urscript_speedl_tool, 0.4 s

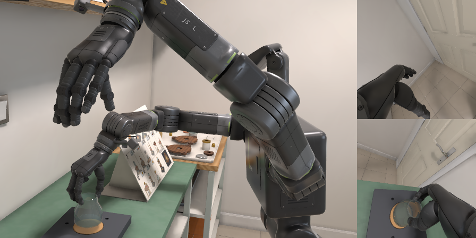R -231 475 973, -2 100 -1, -71 -2 -71, 43, tips 14 14 125, 24 72 126, 6 71 125, -10 43 56, -22 41 51. L -138 131 579, 0 100 0, 44 0 90, 96, tips 15 12 123, 21 -106 124, 4 -106 125, -13 -107 122, -28 -104 102. Base. Camera 597, 1 23 97, 100 -6 0

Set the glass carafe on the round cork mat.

speedl(in_tool([0.000, -0.002, 0.010, 0.00, 0.00, 0.00]), a=5) # right
rq_move(181) # right
set_thumb([0.000, 0.000, 0.000]) # right
set_index([0.000, 0.000, 0.000]) # right
set_middle([0.000, 0.000, 0.000]) # right
set_ring([0.000, 0.000, 0.000]) # right
set_little([0.000, 0.000, 0.000]) # right
speedl(in_tool([0.000, 0.000, 0.000, 0.00, 0.00, 0.00]), a=5) # left
rq_move(0) # left
set_thumb([0.000, 0.000, 0.000]) # left
set_index([0.000, 0.000, 0.000]) # left
set_middle([0.000, 0.000, 0.000]) # left
set_ring([0.000, 0.000, 0.000]) # left
set_little([0.000, 0.000, 0.000]) # left
set_base([0.000, 0.000, 0.000])
